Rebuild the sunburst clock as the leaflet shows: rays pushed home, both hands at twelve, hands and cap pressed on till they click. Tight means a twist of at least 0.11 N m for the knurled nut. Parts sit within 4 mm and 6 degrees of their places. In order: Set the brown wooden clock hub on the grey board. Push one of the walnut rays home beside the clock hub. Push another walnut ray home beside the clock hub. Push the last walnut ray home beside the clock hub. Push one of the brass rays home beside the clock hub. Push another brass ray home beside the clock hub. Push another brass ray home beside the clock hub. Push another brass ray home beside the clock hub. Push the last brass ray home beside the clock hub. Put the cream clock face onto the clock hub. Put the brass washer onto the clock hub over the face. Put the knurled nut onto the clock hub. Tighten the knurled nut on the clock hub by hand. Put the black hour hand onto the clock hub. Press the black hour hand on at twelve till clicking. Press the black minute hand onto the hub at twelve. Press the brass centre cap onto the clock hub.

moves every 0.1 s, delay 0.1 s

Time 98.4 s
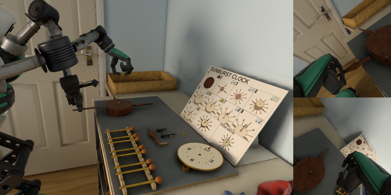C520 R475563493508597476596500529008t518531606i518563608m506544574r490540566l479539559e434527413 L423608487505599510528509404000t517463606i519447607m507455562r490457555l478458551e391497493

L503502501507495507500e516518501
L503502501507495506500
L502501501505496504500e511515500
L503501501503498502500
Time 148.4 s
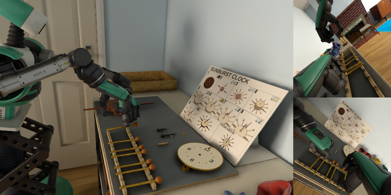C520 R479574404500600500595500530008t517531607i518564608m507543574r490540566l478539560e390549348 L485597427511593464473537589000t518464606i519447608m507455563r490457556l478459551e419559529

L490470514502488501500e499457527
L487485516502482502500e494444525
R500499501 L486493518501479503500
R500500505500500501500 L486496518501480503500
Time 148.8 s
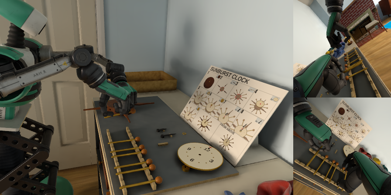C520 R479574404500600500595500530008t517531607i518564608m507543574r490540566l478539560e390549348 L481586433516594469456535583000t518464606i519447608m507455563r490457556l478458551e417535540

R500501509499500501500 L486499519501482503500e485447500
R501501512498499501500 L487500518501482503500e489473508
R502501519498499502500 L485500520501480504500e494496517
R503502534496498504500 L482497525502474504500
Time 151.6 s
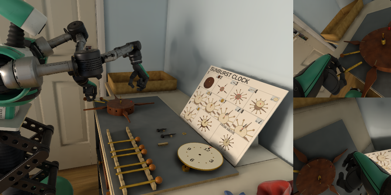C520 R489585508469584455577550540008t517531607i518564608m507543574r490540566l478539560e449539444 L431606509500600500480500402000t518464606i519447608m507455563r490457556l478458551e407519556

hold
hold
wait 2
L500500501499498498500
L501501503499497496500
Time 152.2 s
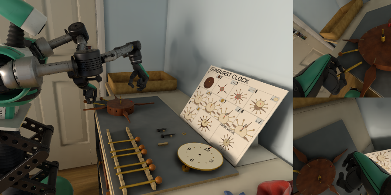C520 R489585508469584455577550540008t517531607i518564608m507543574r490540566l478539560e449539444 L431608509500600500480499402000t518464606i519447608m507455563r490457556l478458551e407519556

L501502504499497495500
L502502503499497496500
L504501502499498497500
L505500500
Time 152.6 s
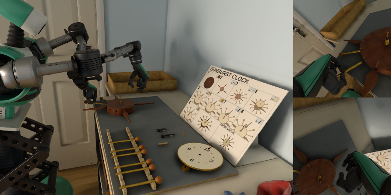C520 R489585508469584455577550540008t517531607i518564608m507543574r490540566l478539560e449539444 L432608511505600498484499401000t518464606i519447608m507455563r490457556l478458551e406519557

L504500499
hold
hold
L499499500
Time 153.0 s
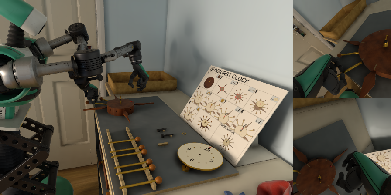C520 R489585508469584455577550540008t517531607i518564608m507543574r490540566l478539560e449539444 L433609511507600497484499401000t518464606i519447608m507455563r490457556l478458551e407520557

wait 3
L502500500e500497497
L504499500
L507499499
L509500498
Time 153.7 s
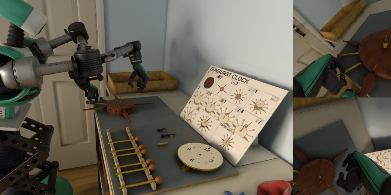C520 R489585508469584455577550540008t517531607i518564608m507543574r490540566l478539560e449539444 L434609511507600498484499401000t518464606i519447608m507455563r490457556l478458551e407519556

L511500498
L512499498
L510499498
L508500498
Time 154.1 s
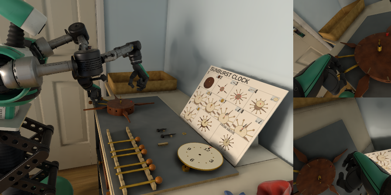C520 R489585508469584455577550540008t517531607i518564608m507543574r490540566l478539560e449539444 L439608510506600497484498401000t518464606i519447608m507455563r490457556l478458551e408520555

hold
hold
Lt502495498
hold
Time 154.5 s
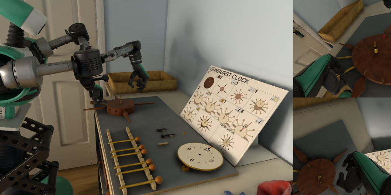C520 R489585508469584455577550540008t517531607i518564608m507543574r490540566l478539560e449539444 L440609509507600497484498401000t518463606i519447608m507455563r490457556l478458551e408520554

hold
Lt501498499i500502499
Lt499500500i500501500
Lt500501500i500499500
Lt500502500i500498500
Lt500503500i500497500
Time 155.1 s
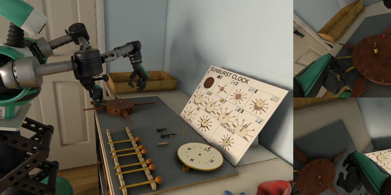C520 R489585508469584455577550540008t517531607i518564608m507543574r490540566l478539560e449539444 L441609509507600497484498401000t517464606i519446608m507455563r490457556l478458551e408520554

Lt500506501i499492500m500501503r500501502l500501501
Lt500505500i499492499m500500506r500503503l500501504
Lt500502500m500500506r500501505l500501503
Lm500500506r500501503l501501505
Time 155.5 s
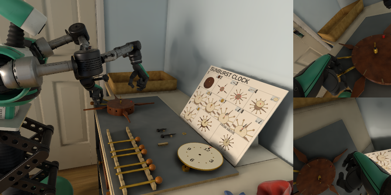C520 R489585508469584455577550540008t517531607i518564608m507543574r490540566l478539560e449539444 L441609509507600497484498401008t517470606i518438608m507456568r490459559l478460554e408520554

Lm500501505r500500502l500500503
L500495500m500501505r500499504l500500503
L500486500r500500504l500500502
L500475500
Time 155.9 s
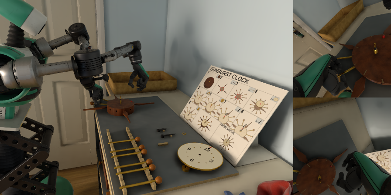C520 R489585508469584455577550540008t517531607i518564608m507543574r490540566l478539560e449539444 L441607509507600497484498401007t517469606i518437607m507457573r490459563l478460557e408520554

L500465500
R499499495 L501460497501502500500r500501501l501500501e488481502
R498498486502501499500 L504457493501505501500r500501501e488480500
R498496473504502497500 L508465487501513501500l500501501e491484498
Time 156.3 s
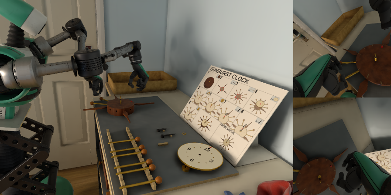C520 R489585507469584455577550540008t517531607i518564608m507543574r490540566l478539560e449539443 L441593509507600498482499402007t517469606i518437607m507457574r490459565l479460559e404514556

R497494459505503496500 L512478483501523501500r500500501l500501501e495491498
R496494448506504495500 L514491480501530500500e498497500
R496494440507504495500 L516497478501532500500
R496493437508504495500e493501423 L517499477500533500500
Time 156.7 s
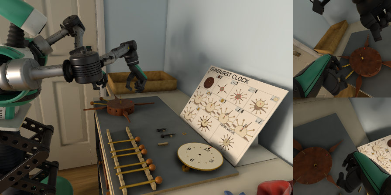C520 R487583490473589463582541540008t517531607i518564608m507543574r490540566l478539560e452538422 L446585502505600497451500413007t517469606i518437607m507457574r490460566l479461560e401510556

R495493436508504495500e485501425 L517500476501533501500
R494492437508504495500 L517500476501533500500
R494493436507504495500 L518500476500533500500e501504503
R495493436507505495500 L518500476500533500500
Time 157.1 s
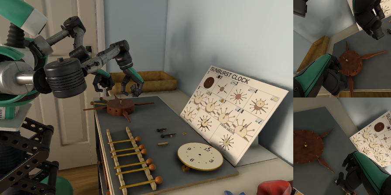C520 R485580465480595475587529540008t517531607i518564608m507543574r490540566l478539560e446540391 L452585492502600497417500444007t517469606i518437607m507457574r490460566l479461560e402511556

R495493436507505495500 L517500476500532500500
R495494436507504494500 L517501476500532500500
R495493437507504494500 L518500477500533500500e504511504
R494493437507504494500 L518500477500533500500e505512503
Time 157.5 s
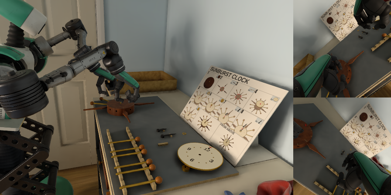C520 R482578439488598486592517536008t517531607i518564608m507543574r490540566l478539560e429543366 L459585481500600497401500486007t517469606i518437607m507457574r490460566l479461560e404514557

R494493437506504494500 L517500476500533500500e506513502
R494493440506504494500 L517501476500533499500e508515499
R495494445506504495500 L518501476500533499500e510516496
R497495456505503496500e457507487 L518501476500533500500
